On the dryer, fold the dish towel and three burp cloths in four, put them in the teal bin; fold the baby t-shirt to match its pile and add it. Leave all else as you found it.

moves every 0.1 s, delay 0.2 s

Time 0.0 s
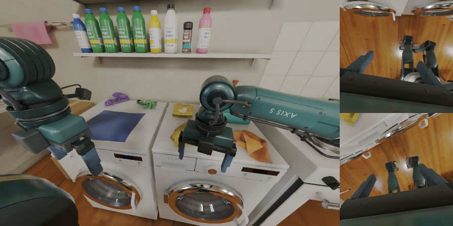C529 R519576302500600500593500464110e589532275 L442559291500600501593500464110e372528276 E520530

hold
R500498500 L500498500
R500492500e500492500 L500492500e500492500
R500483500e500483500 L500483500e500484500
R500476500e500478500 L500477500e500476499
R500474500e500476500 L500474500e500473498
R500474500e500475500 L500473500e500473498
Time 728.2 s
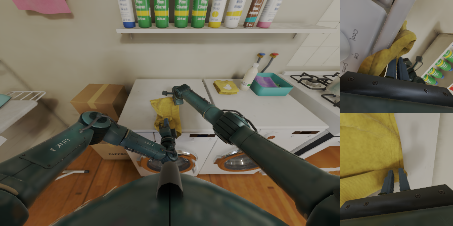C544 R504624404484574565481433572013e544571301 L491619356493505600473404503004e435571303 E500545

hold
hold
hold
hold
hold
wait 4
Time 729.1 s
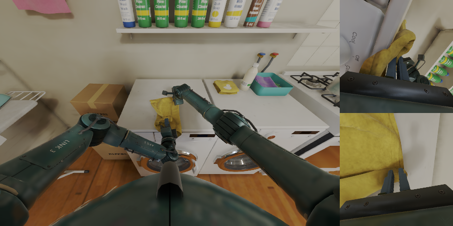C544 R504624405484574565481433572013e544571301 L492619355493505600479402504004e435573303 E500545

R499496499
R499491498500499500500
R498486497
R497484496500500501500
R496486496499503503500
R496490495499506505503
R494493495498508506500
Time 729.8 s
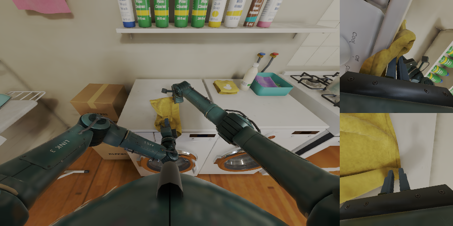C544 R503619403483574565481433572013e547572301 L492619355493505600479402504004e435572303 E500545

R494495494497510508500
R492494494497511509500
R493495493497512509504
R492495493497513510500
R492495493497513510503
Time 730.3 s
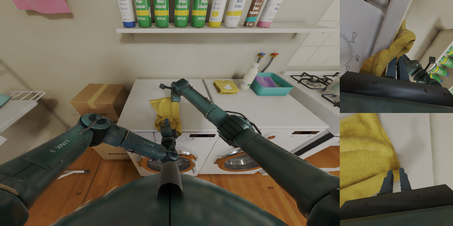C544 R501615401484575565499434575016e548574300 L492619355493505600479402504004e435573303 E500545

R491494493497513510500
R491494492497514511500
R491494492497514511500
R492494492497514511504
R491494492496514511500
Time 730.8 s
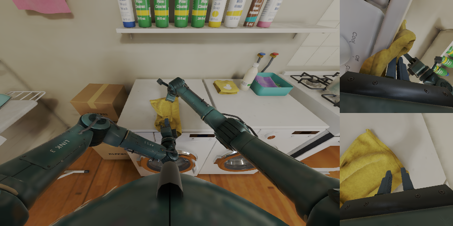C544 R496612397486575565532442575023e545576299 L492619355493505600479402504004e435573303 E500545

R491495492496514511500
R490497492497515511500
R489500491497515511504
R489502490497514511500
R489502490497514511500
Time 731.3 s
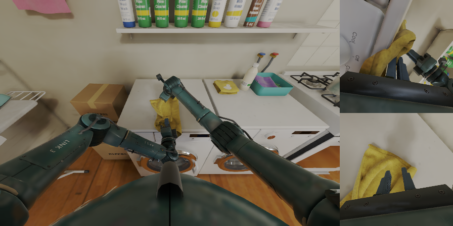C544 R491609392488576564561455565027e541578297 L492619355493505600479402504004e435573303 E500545

R490502491497513511500
R489501491496513510504
R490501492497513510500
R490502492497512509500
R491502492497511509500
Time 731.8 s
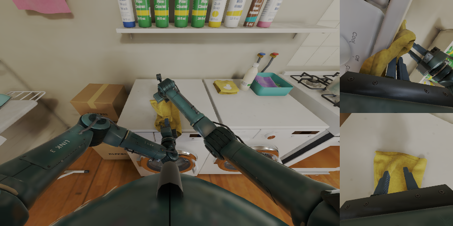C544 R486610388489577563582471550035e536581294 L492619355493505600479402504004e435572303 E500545

R492501492497511508503
R492501493498510508500
R492501494498509507500
R493501494498509506500e497500498
R494501495498508506500e499499500
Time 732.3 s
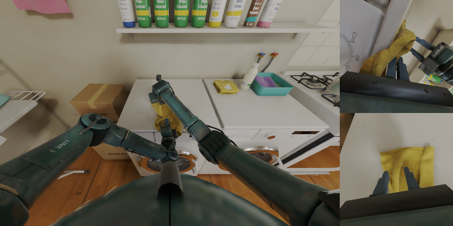C544 R480610383489578561595489530038e531583292 L492619355493505600479402504004e435573303 E500545

R496500496499506505500e501499501
R496500496499505504500e501499501
hold
hold
hold
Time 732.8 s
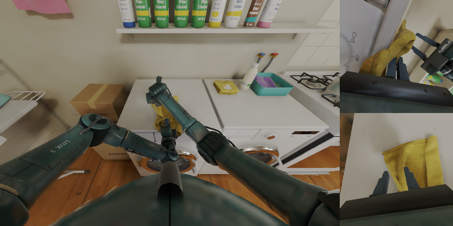C544 R477611381490579561598499517038e530583291 L492620355493505600479402504004e435573302 E500545

hold
L501500498 B502501500
L502500496 B504502500
R499501500 L503501494 B506503500
L504501492 B508504500
L506500490 B510505500
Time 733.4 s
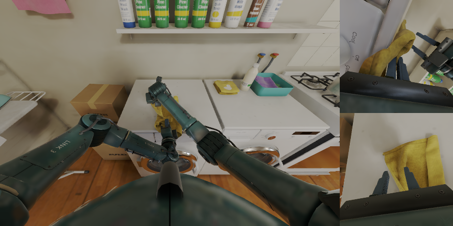C544 R477611381490579561599500517038e531583291 L492620354493505600479402504004e435573302 E500545

L507500489 B512506500
L507500488 B513506500
L507500487 B513506500
L507500486 B514507500
L508500486 B514507500
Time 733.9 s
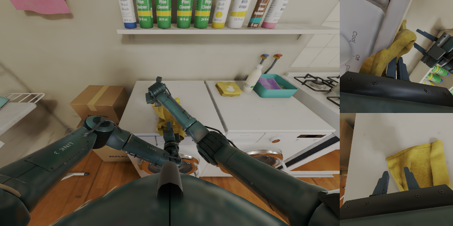C544 R477611380490579561599500517038e531583291 L495620349493505600479402504004e438574301 E500545

L507500487 B514507501
L507500487 B514507501
L507500487 B513506500
L506500488 B512506500
L506500489 B511505500
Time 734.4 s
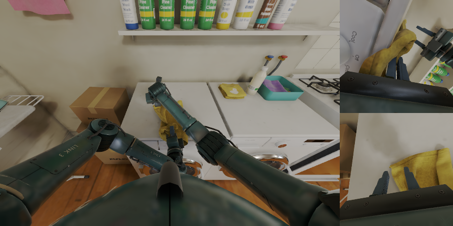C544 R477611381490579561599500517038e531583291 L499620341493505600479402504004e441577300 E500545

L505500491 B509505500
L504500493 B507504500
L503499495 B505503500
L502500497 B504501500
hold
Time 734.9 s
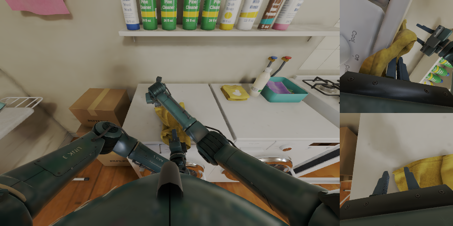C544 R477611381490579561599500517038e531583291 L502620336493505600479402504004e444579299 E500545

L500500500
hold
hold
hold
R500504500 L500500500
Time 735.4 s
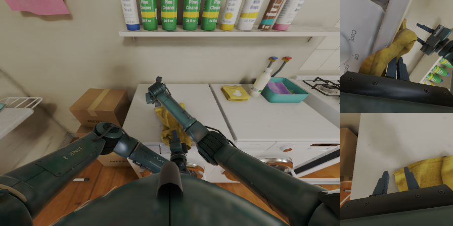C544 R477611381490579561599500517038e531583291 L502620336493505600479402504004e444579299 E500545

R500507499
R499511499500499500500
R499513499
R499515499500499500500
R499515499500499500497
R500515498
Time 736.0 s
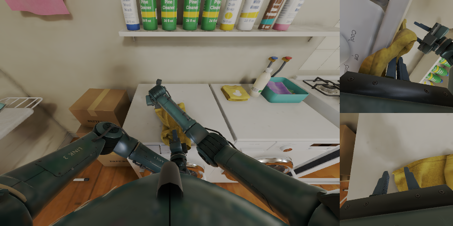C544 R477615380489579561598500518038e531584290 L502620336493505600479402504004e444579299 E500545

R500514498500499500500
R500512499
R499509500
R499505499
hold
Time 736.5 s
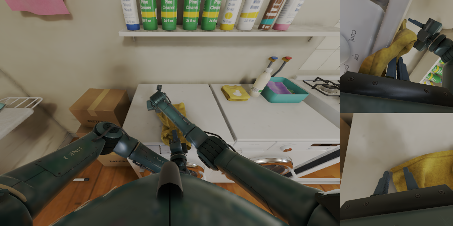C544 R476623379488579560598500519035e531586289 L502620336493505600479402504004e444579299 E500545

R500500500
hold
hold
R500502500
R499504501
R499506501
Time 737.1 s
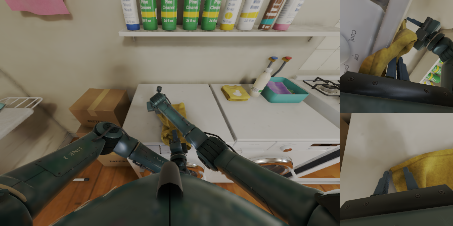C544 R476624379488579560598500519035e531586288 L502620336493505600479402504004e444579299 E500545

R499505501
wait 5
R501502500
R501503500
R501504500499500501500
R501504500499500501497
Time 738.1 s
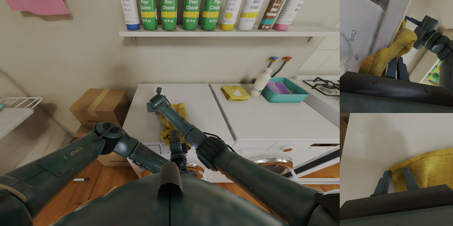C544 R476626380488579561598500519035e530586288 L502620336493505600479402504004e444579299 E500545

hold
R501505499499500500496
hold
R500504499
hold
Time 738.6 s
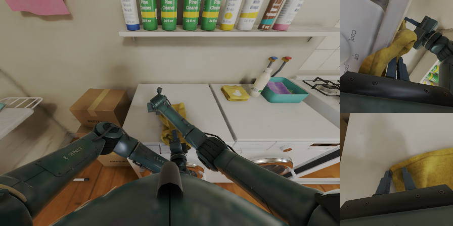C544 R476626380488579561598500520029e530587288 L502620336493505600479402504004e444579299 E500545

R500504499499500500494
R500503499
hold
R500503500
R500503500499500501497
hold
R500503500499500500496
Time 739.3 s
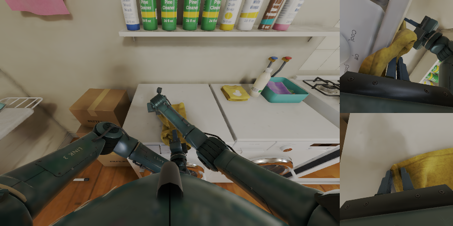C544 R476626380488579561598500520021e530587288 L502620336493505600479402504004e444579299 E500545

hold
R500503500500500500496
hold
hold
hold
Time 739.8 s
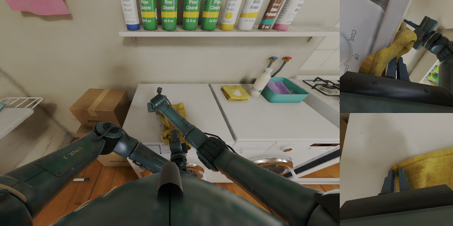C544 R476626380488579561598500520013e530587288 L502620336493505600479402504004e444579299 E500545

R500503499499500501494
R500503500499500501494
R500503500499500500500
R500503500499500500495
hold
hold
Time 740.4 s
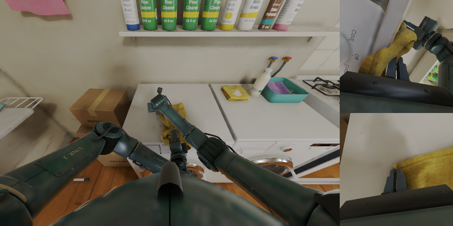C544 R476626380487579560598501520004e531587288 L502620336493505600479402504004e444579299 E500545

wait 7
R500501501 L500500501
R500498502500501501500 L500500502499500500500e495504498
R501495503500502501500 L500500504498500500500e493505497
R501491504500502502500 L499500504e494504498
R501489505500502503500 L500500503498500500500e496501499
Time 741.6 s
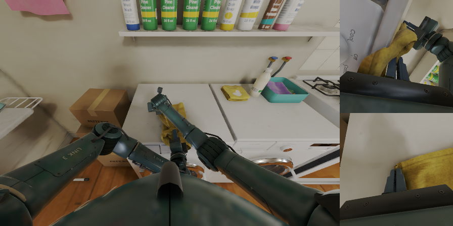C544 R477625380487579560598502519003e531587288 L502620336493506600479402505004e443579299 E500545

R503490506500503504500 L499500503
R506490508500503505500 L499500503498500499500
R507491509500502506500 L499500503497500499500
R507492509500502507500 L499500503
R508493508500503508500 L499500502498500500500
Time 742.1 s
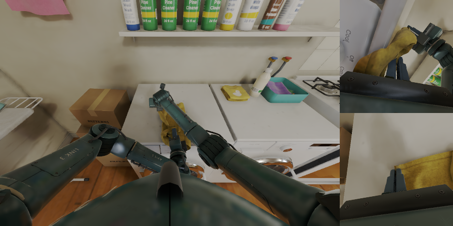C544 R478621383485578561599508514003e531585290 L502620338493510599478403508004e441580298 E500545

R509496507499503508500
R509498506499502508500 L500500501
R509499505500502508500
R510499505500503509500
R510501504499503508500
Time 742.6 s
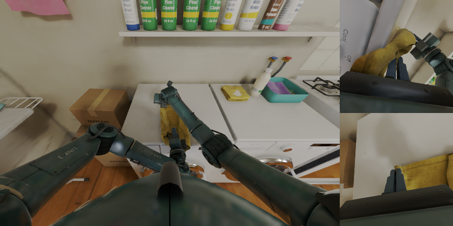C544 R483618387477576561597522510003e535586290 L501620339493512599478403511004e440579299 E500545

R509503503499503508500 L499500500
R509504503499503507500
R509504502499503507500
R507504501499503507500
R506505501499503506500
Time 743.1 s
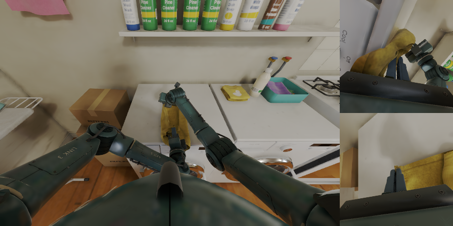C544 R488619389469573561593535504003e538589289 L501620339493512599478403511004e439579299 E500545

R506505502499502505500
R505506501499502505500
R504505500499502504500
R503504500500501503500
hold
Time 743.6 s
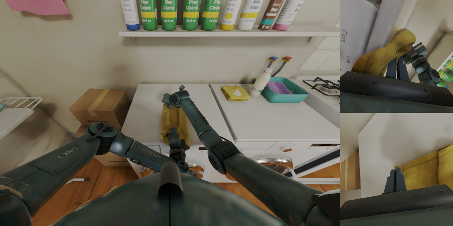C544 R491622389465571561589545500003e540591287 L501620339493512599478403511004e439579299 E500545

hold
hold
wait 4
R501500500500501502500
R501500500500501503500
R503501501500500504500
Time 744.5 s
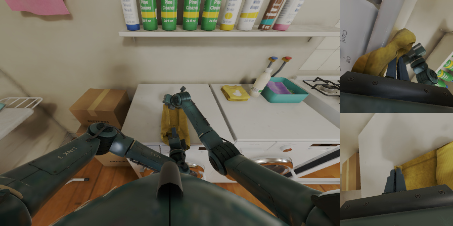C544 R491623389464570562588547499003e541592287 L501620339493512599478403511004e439579299 E500545

R503501501500500505500
R503501500500500505500
R502500500500500504500
hold
hold
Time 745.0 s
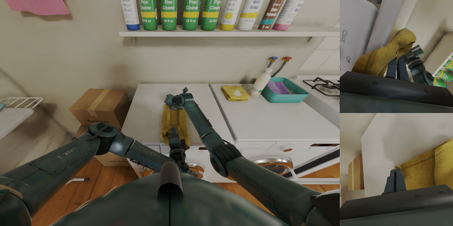C544 R492623389459567562585553499003e542593286 L501620339493512599478403511004e439579299 E500545

hold
R500500500500500500510
R500499500500500500507
hold
R501499500500500501503
hold
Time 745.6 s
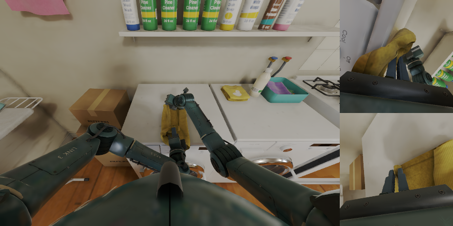C544 R493623389458566562584554499009e543593286 L501620339493512599478403511004e439579299 E500545

hold
R500499501
hold
R500500500
hold
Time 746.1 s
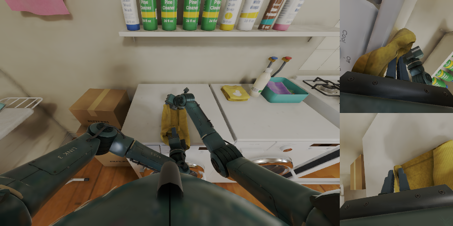C544 R493623389457566562584555499012e543593286 L501620339493512599478403511004e439579299 E500545

hold
hold
R503496498
R507492496500500499500
R511489493500500497500
R513487491500500496500
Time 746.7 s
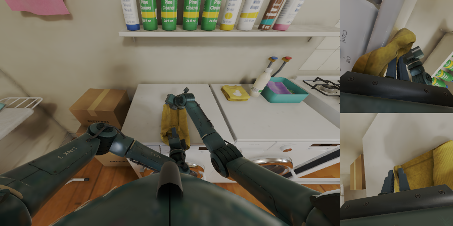C544 R493622389457566562584555499012e543594285 L501620339493512599478403511004e439579299 E500545

R515485489500500493500
R517482487500500489500
R518480485500500487500
R519480484500500487503
R519483484502496488500
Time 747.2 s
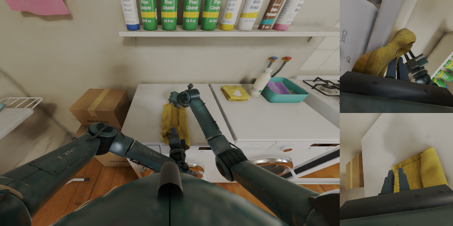C544 R501614384465570562589545499012e548596283 L501620339493512599478403511004e439579299 E500545

R519486483505492488504
R518489482506489488500
R517490482506489488500
R516491482505489489500
R515491483505490490503
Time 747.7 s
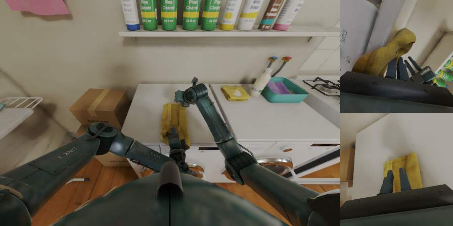C544 R511605375475573564597524510016e557598281 L501620339493512599478403511004e439579299 E500545

R514492485505491491500
R512493487504492492500
R510494490503493493500
R508495492503495495500
R505498496
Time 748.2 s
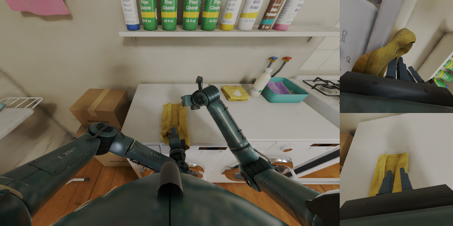C544 R519601367477571566596505528019e568599277 L501620339493512599478403511004e439579299 E500545

R502499499500499499500
hold
R500500500500500500500
hold
L501500498
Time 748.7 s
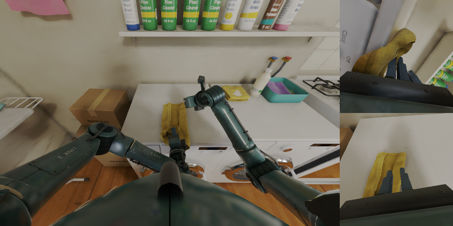C544 R521600364477571567594500533019e571599276 L501620339493512599478403511004e439579299 E500545

L501501496
L500501495
L500501495
L500501495
L501501496500500500503
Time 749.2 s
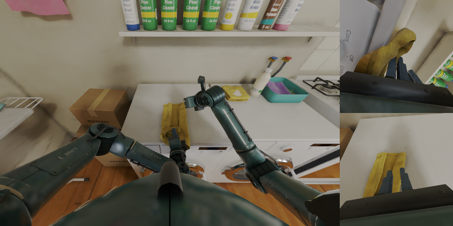C544 R521600364477571567594500533019e571599276 L501620338493512599478403511004e440580298 E500545

L501500497
L500498499500499500504
hold
L500498500500500500506
L500498500
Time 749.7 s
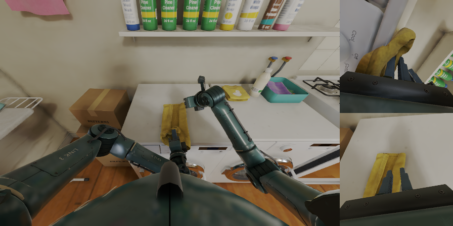C544 R521600364477571567594500533019e571599276 L501620336492512599478403511009e440580298 E500545

L500498500500500500505
L500498500
L500498499
hold
hold
